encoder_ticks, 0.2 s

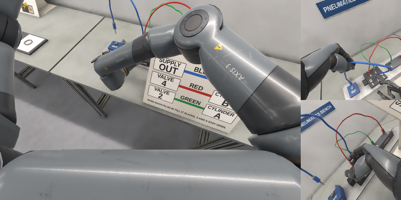R joints 99 1 -108 69 -147 97 26, 630 96 143, 95 24 -21, 25 -97 3, 32, tips 17 23 123, 26 71 125, 6 71 125, -13 40 67. L joints 84 45 -42 58 93 -77 7, 735 146 365, -14 -31 -94, -88 48 -2, 0, tips 16 -43 124, 24 -51 125, 6 -46 124, -14 -43 57. Torso joints 683. Base. Head 0 62. Camera 114 1 559, 47 0 -88, 0 -100 0
3173,2064,820,2832,379,3147,2338,32,17,23,123,26,71,125,6,71,125,-13,40,67,3000,2561,1567,2706,3104,1169,2124,0,16,-43,124,24,-51,125,6,-46,124,-14,-43,57,683,0,0,2048,2048,2752

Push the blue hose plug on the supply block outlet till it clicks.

3180,2041,796,2803,307,3065,2365,38,17,19,123,26,74,125,6,74,125,-13,40,66,2997,2549,1580,2655,3126,1149,2039,0,22,-73,109,22,-33,117,6,-33,116,-13,-42,57,683,0,0,2048,2048,2752
